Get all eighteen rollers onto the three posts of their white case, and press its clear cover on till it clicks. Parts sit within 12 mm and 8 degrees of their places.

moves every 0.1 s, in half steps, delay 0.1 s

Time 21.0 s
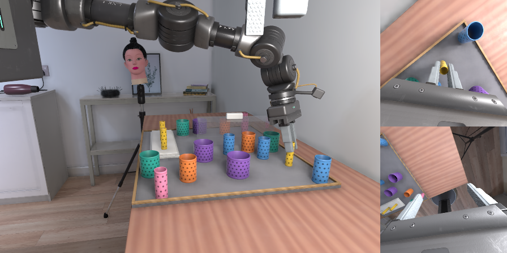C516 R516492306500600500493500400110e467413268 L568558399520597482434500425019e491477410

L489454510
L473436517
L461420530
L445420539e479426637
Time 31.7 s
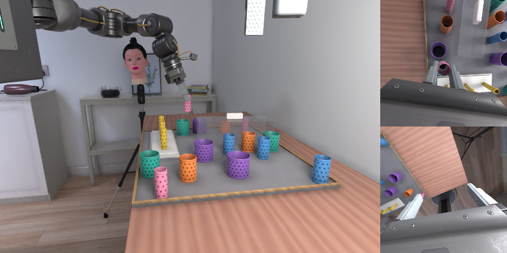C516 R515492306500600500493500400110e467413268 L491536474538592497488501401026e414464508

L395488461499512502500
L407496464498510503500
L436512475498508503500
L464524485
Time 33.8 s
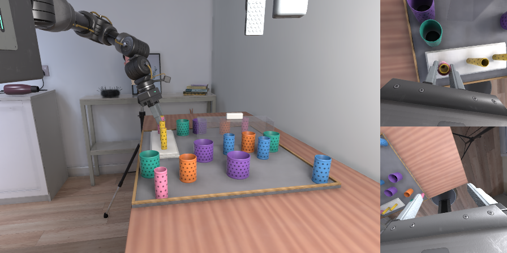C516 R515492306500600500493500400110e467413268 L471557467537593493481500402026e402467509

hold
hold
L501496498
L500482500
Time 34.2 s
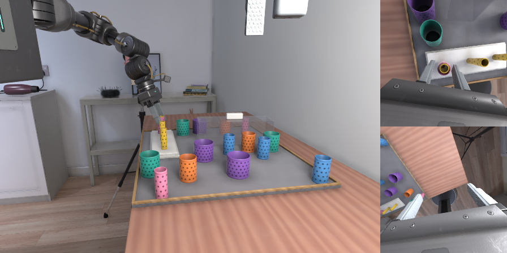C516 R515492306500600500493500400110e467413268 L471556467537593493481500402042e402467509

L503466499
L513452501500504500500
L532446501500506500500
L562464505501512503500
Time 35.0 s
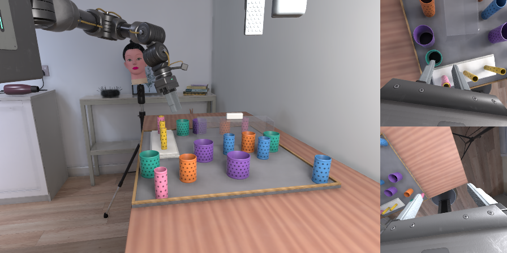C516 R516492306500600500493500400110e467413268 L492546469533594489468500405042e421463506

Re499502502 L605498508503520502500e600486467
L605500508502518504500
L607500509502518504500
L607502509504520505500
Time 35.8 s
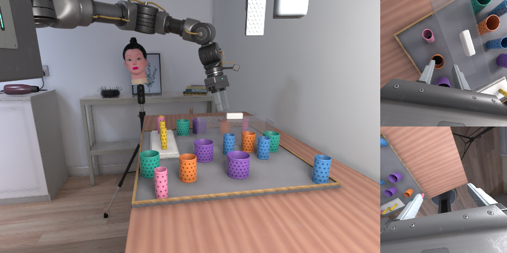C516 R515492306500600500493500400110e467413268 L537546473523596483442499418042e465460480

L570506508503512502500e584518401
L560510509503510502500e575534389
L545520507
L528528503503504499500
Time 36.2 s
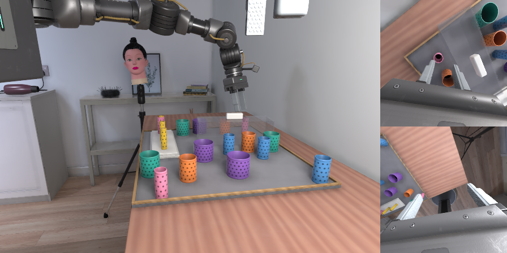C516 R515492306500600500493500400110e467413268 L552548474519597483435499424042e480467459

L511522505
L502510504
hold
hold
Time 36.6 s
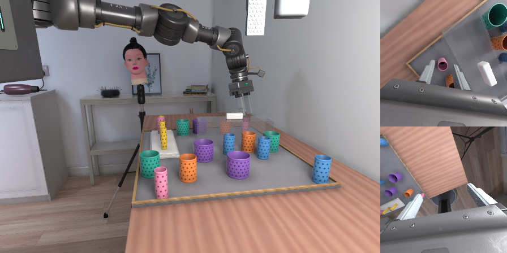C516 R515492306500600500493500400110e467413268 L554551474519597483434500425042e482471455

hold
L500520500
L500540500
L500548500
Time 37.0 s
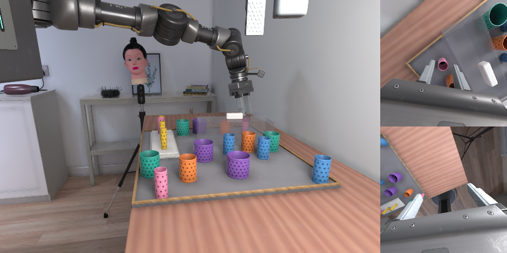C516 R515492306500600500493500400110e467413268 L554555474519597483434500425042e482474454

L500538500
L499520502
L500506500
hold
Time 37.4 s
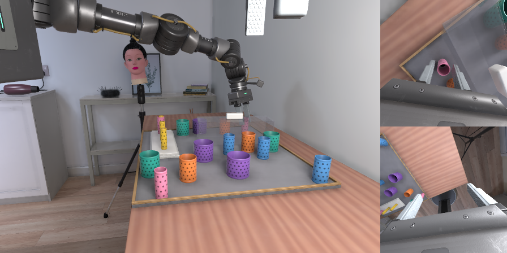C516 R516492306500600500493500400110e467413268 L554560474519597483434500425042e482479453

hold
hold
L500500500500500500481
hold
hold
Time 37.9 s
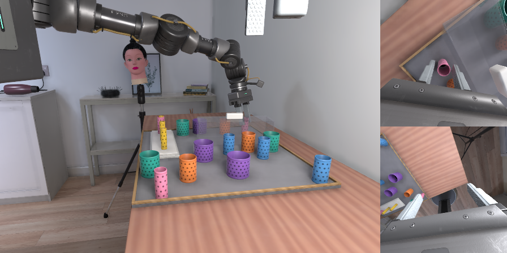C516 R515492306500600500493500400110e467413268 L554560474519597483434500425038e482479453

hold
hold
hold
L500488500
L500472500
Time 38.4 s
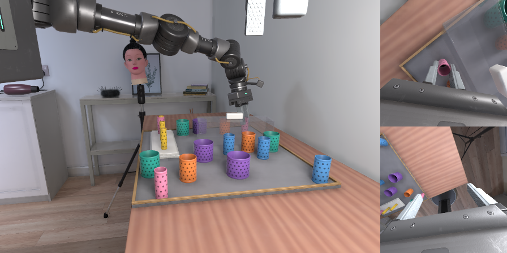C516 R516492306500600500493500400110e467413268 L554559474520597483434500425027e482478453

L494444499500502500500
L483416494500504500500
L465402488499508502500
L444404480499514502500
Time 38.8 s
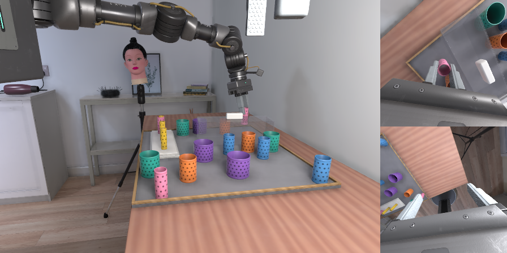C516 R516492306500600500493500400110e467413268 L551545473519597483432500427027e479463462

L422426474499520502500
L405458468500524500500e412456601
L394484463499526502500e412474589
L390496458497528501500
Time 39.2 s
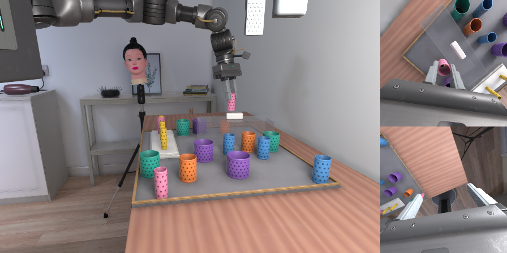C516 R515492306500600500493500400110e467413268 L530534466516597480420501440027e461453483

L388498457497528501500
L388498457499528502500
L387500459499528502500
L389500460499528502500
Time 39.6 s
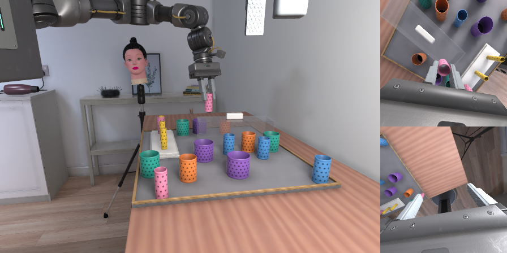C516 R515492306500600500493500400110e467413268 L510534459513597477411501455027e446453495

L387500459499528502500e441508532
L387500459499528502500e444508527
L389500460498528503500e444506527
L390504461498526503500
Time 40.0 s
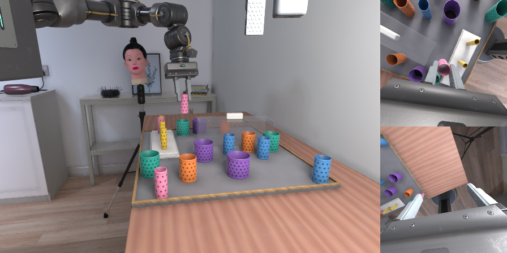C516 R515492306500600500493500400110e467413268 L485534450507597475403501476027e433455501

L410510466499522502500
L441520478499514502500
L470524488
L489514495499502502500
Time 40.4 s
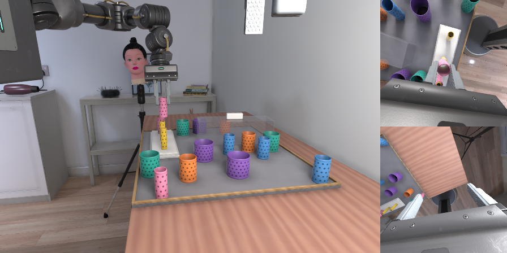C516 R515492306500600500493500400110e466413268 L474537446505597475401501484027e427458504

hold
hold
hold
L500512500
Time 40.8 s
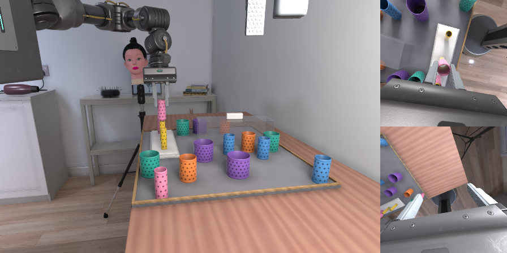C516 R515492306500600500493500400110e466414268 L474537446504597474401500485027e427458504

L501526498
L500546500
L500558500
L498566499500500500500
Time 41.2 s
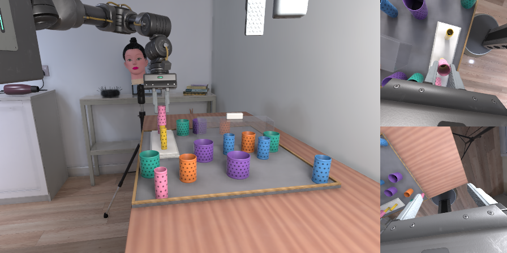C516 R515492306500600500493500400110e466414268 L474546445504597474401500485027e429460503

L498562499
L500548500
L500530500
hold
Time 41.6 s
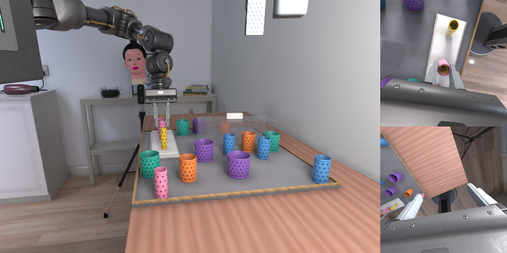C516 R516492306500600500493500400110e466413268 L474556445504597474401500485027e432463502

L498502499
hold
L500500500
hold
L500500500500500500516
L500498500
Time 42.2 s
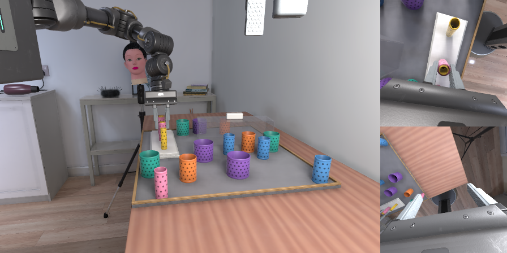C516 R515492306500600500493500400110e466414268 L474557445504597474401500485026e432464502

hold
hold
hold
hold
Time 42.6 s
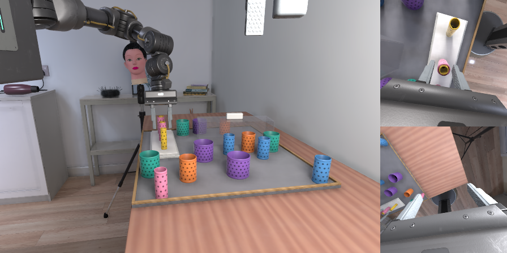C516 R515492306500600500493500400110e466414268 L474557445504597474401500485042e432464502

L498492499
L498476499
L502460489
L504452470502500501500e521472492
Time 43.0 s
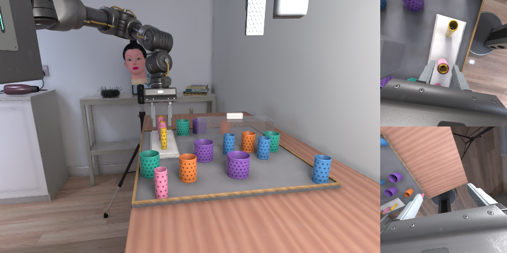C516 R515492306500600500493500400110e466414268 L474552445504597474401500485042e431462503

L505460442506500501500e557468476
L509478416509500501500
L509496400510500504500
L511500394508500502500
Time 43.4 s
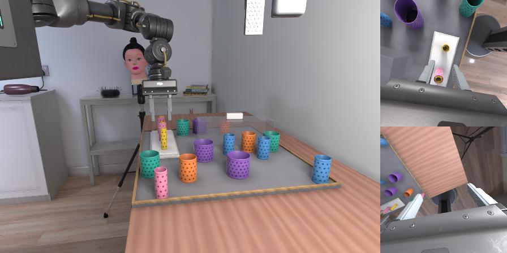C516 R515492306500600500493500400110e467413268 L476547426503598480401500485042e448457494

L511502394509500501500e617482408
L510502396509500501500e612482393
L508502395509500501500e603486385
L509502393509500501500e593490374
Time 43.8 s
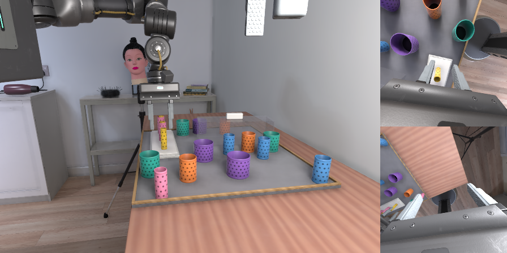C516 R515492306500600500493500400110e467413268 L477547407502599486401500485042e471454472

L509504393508500502500e581488367
L511504394508500502500e567492363
L510504396509500501500
L509504398509500501500
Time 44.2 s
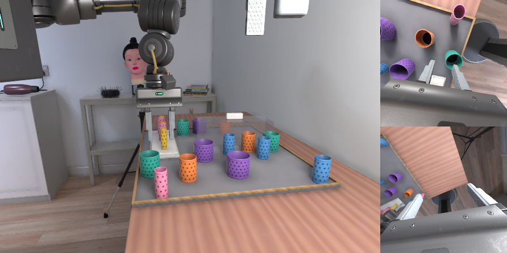C516 R516492306500600500493500400110e467413268 L480548385501600493401500485042e486452444

L508504395509500501500
L509504398509500501500
L508508414506502501500
L505516442504500500500
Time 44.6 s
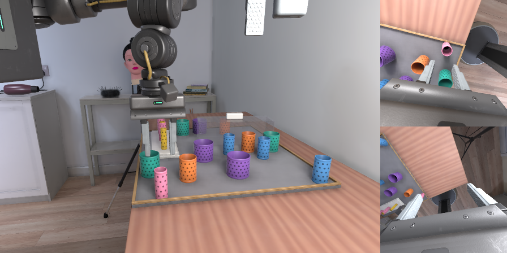C516 R515492306500600500493500400110e467413268 L482550363500600500401500485042e491453419

L503516469
L501508491500500500500
L502502501
hold
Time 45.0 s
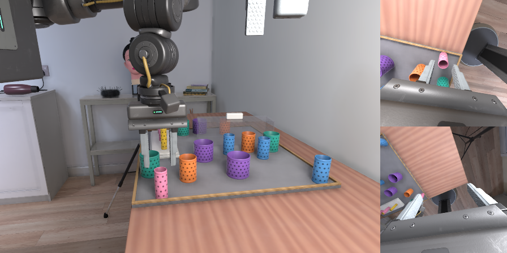C516 R515492306500600500493500400110e467413268 L482552361500600500401500485042e491455414

hold
L500520500e500510496
L499538502e501522494
L499542502
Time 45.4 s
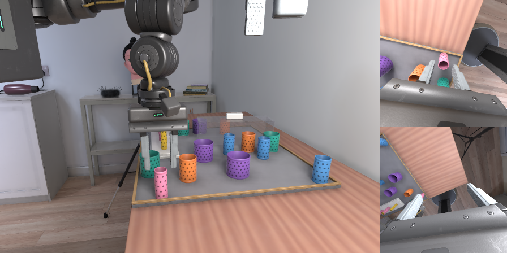C516 R515492306500600500493500400110e467413268 L482556361500600500401500485042e492458413

L499534502
L500520500
hold
hold
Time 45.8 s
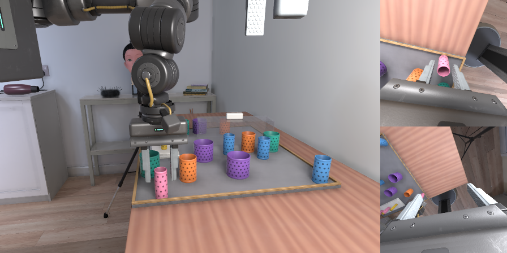C516 R515492306500600500493500400110e467413268 L482560361500600500401500485042e492461413

hold
L500498500500500500481
hold
hold
hold
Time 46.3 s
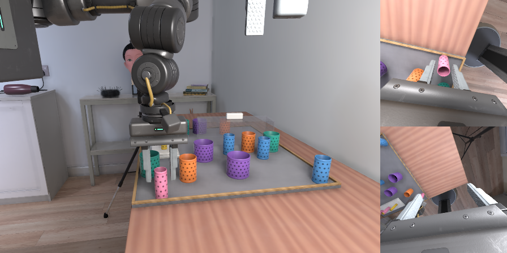C516 R515492306500600500493500400110e467413268 L482560361500600500401500485026e492461413

hold
hold
L499492502
L500476504
L498456522
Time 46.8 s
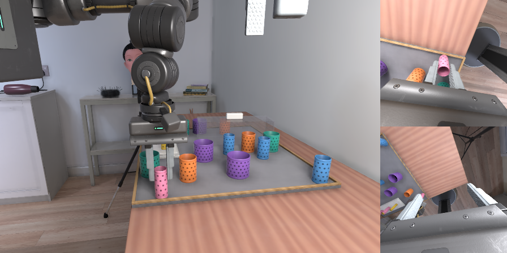C516 R516492306500600500493500400110e467413268 L482557362500600500401500485026e492460413

L496440549
L494434571
L493438585
L493446592e476450596
